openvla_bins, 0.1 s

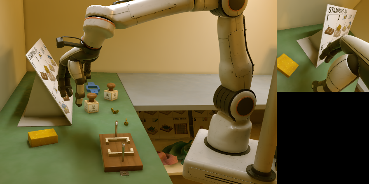R -221 13 977, -7 95 32, -60 -30 75, 74, tips 22 19 177, 33 114 178, 9 114 178, -14 57 94, -30 55 85. Base. Camera 467, 7 -95 -30

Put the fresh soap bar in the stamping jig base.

116 137 117 128 133 130 138 128 128 128 128 128 128 128 128 128 128 128 128 128 128 128 128 128 128
